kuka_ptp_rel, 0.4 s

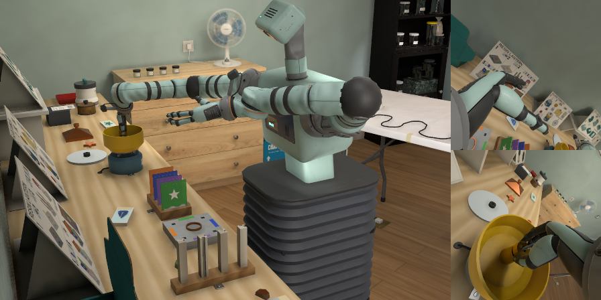R joints 39 76 -25 82 94 -134 154, 461 -591 156, 0 0 -100, -20 -98 0, 23, tips 14 22 104, 19 59 105, 3 57 105. L joints -62 128 83 137 -164 36 7, 433 83 413, 28 -96 -5, -90 -28 33, 81, tips 13 10 103, 18 -89 104, 3 -89 105. Torso joints 249. Base. Camera 873 1372 783, -37 -86 -34, -92 40 -2

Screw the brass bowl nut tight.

R: PTP_REL {A1 -3.60, A2 1.22, A3 3.01, A4 3.07, A5 -4.25, A6 6.05, A7 -9.26}
R: GRIP(26.7)
R: SET_thumb({thumb_x -0.5, thumb_y -15.5, thumb_z 4.1})
R: SET_index({index_x 1.4, index_y 10.9, index_z 2.3})
R: SET_middle({middle_x -0.8, middle_y 6.9, middle_z 2.1})
